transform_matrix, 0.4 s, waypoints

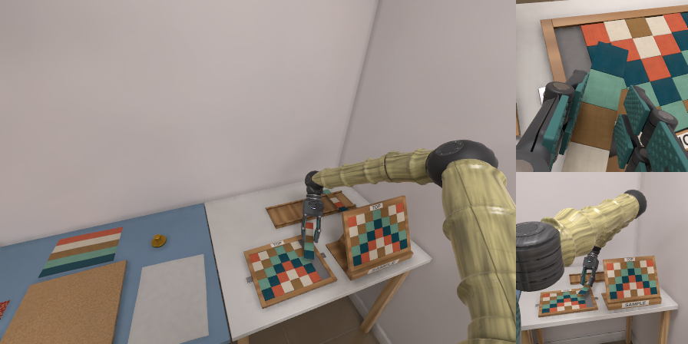R 721 -241 83, -62 15 -77, 23 97 0, 37. Base. Camera 139 -4 802, 83 -3 -56, -4 -100 0
matrix: -0.748 0.231 -0.622 0.721 0.180 0.973 0.145 -0.241 0.639 -0.003 -0.770 0.083; gripper: 0.037
base: 0.000 0.000 0.000

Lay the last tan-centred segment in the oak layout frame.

matrix: -0.742 -0.245 -0.624 0.685 -0.181 0.969 -0.166 -0.264 0.646 -0.010 -0.763 0.070; gripper: 0.032
